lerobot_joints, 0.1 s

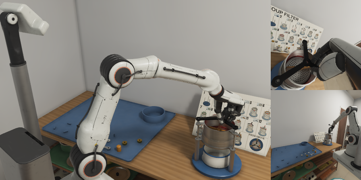R joints 19 17 96 -4 32 -12, 714 -196 281, 6 1 -100, 95 -31 5, 12, tips 22 49 176, 34 81 179, 9 82 178, -15 61 79, -32 60 72. Torso joints 519. Base. Camera -442 -795 1036, 63 65 -42, 71 -71 -4
{"j1.pos": 19.3, "j2.pos": 17.0, "j3.pos": 95.5, "j4.pos": -3.8, "j5.pos": 31.7, "j6.pos": -11.8, "grip.pos": 8, "thumb_x.pos": 21.8, "thumb_y.pos": 48.5, "thumb_z.pos": 176.3, "index_x.pos": 34.1, "index_y.pos": 81.1, "index_z.pos": 178.8, "middle_x.pos": 9.4, "middle_y.pos": 81.7, "middle_z.pos": 177.5, "ring_x.pos": -14.8, "ring_y.pos": 61.4, "ring_z.pos": 79.3, "little_x.pos": -31.6, "little_y.pos": 59.9, "little_z.pos": 72.0, "t1.pos": 518.7, "forward.pos": 0.0, "left.pos": 0.0, "turn_left.pos": 0.0}

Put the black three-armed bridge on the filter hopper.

{"j1.pos": 19.3, "j2.pos": 17.3, "j3.pos": 95.9, "j4.pos": -3.5, "j5.pos": 31.0, "j6.pos": -11.7, "grip.pos": 0, "thumb_x.pos": 26.0, "thumb_y.pos": 82.9, "thumb_z.pos": 163.0, "index_x.pos": 30.0, "index_y.pos": 62.0, "index_z.pos": 171.3, "middle_x.pos": 7.8, "middle_y.pos": 66.4, "middle_z.pos": 170.5, "ring_x.pos": -14.7, "ring_y.pos": 61.0, "ring_z.pos": 79.3, "little_x.pos": -31.0, "little_y.pos": 59.9, "little_z.pos": 72.1, "t1.pos": 518.7, "forward.pos": 0.0, "left.pos": -0.1, "turn_left.pos": 0.0}
